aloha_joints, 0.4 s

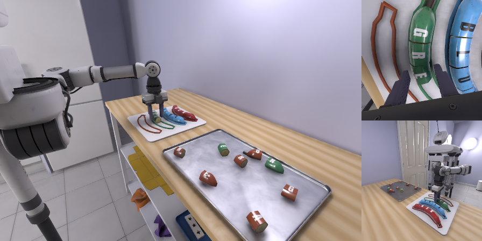R joints -87 96 85 109 82 93 66, 638 249 40, 0 0 -100, 100 2 0, 44. Torso joints 567. Base. Camera 326 -458 379, 49 76 -43, 84 -55 -2
[-1.520, 1.679, 1.477, 1.907, 1.438, 1.624, 1.153, 0.40, 0.567, 0.000, 0.000, 0.000]

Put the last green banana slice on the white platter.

[-1.469, 1.733, 1.411, 1.912, 1.365, 1.667, 1.127, 0.40, 0.567, 0.000, 0.000, 0.000]
